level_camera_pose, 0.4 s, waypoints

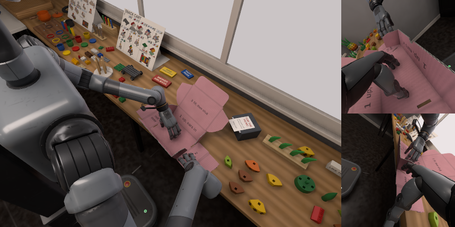R 82 875 327, 3 100 6, -35 -4 94, 96, tips 17 -36 107, 32 130 106, 6 131 107, -21 131 104. L -19 892 579, 1 100 0, -61 1 79, 77, tips 17 0 124, 28 -93 125, 6 -93 124, -17 -93 121. Base. Camera 1710, 0 79 62, 100 0 0
R521719332503600506465496594096t500500500i500500500m500500500r500500500 L495723395501600500439501579077t500500500i500500500m500500500r500500500 B500500500

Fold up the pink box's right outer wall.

R510733320515594530475474593096t500499499 L495724395500600500439500579078m500500501
